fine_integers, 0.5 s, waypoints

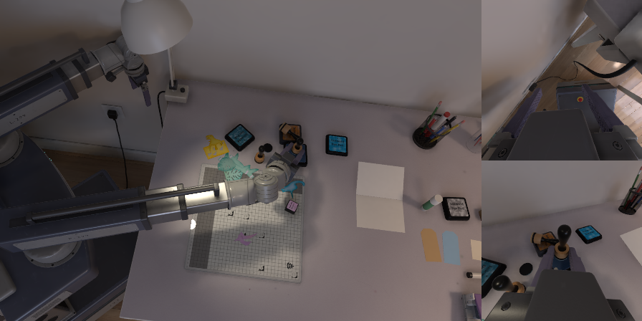R 742 -360 820, 83 28 -49, 30 -95 -4, 28. L 509 169 698, 0 0 -100, 0 -100 0, 80. Camera 214 -630 1850, 32 30 -90, 78 -63 7
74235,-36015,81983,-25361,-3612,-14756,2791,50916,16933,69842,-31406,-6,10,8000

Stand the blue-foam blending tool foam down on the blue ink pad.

74598,-35892,81157,-25817,-3925,-14415,0,50913,16947,69843,-31410,-6,5,8000
